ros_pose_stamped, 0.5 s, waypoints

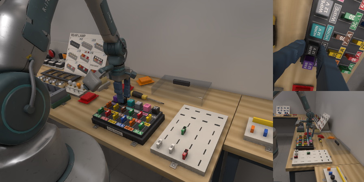R 516 -38 50, -5 2 -100, -93 38 5, 33. Base. Camera -175 -318 504, 84 24 -49, 23 -97 -9
pose: {position: {x: 0.5159, y: -0.0378, z: 0.0502}, orientation: {x: 0.558, y: -0.829, z: -0.021, w: 0.015}}
gripper: {position: 0.0325}
base: {forward: 0.0000, left: 0.0000, turn_left: 0.000}

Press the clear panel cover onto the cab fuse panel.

pose: {position: {x: 0.5468, y: -0.0820, z: 0.1102}, orientation: {x: 0.559, y: -0.829, z: -0.021, w: 0.016}}
base: {forward: 0.0002, left: 0.0002, turn_left: 0.000}
